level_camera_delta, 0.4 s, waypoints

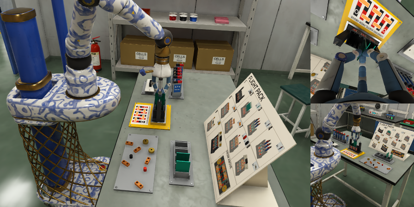R 45 534 951, 0 100 -2, 9 2 100, 0, tips 0 -9 147, 6 4 146, -6 4 146. Base. Camera 658, 2 53 85, 100 -4 0

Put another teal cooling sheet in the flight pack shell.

R501538499500500500509t500519489i487485489m513485489 B500500500
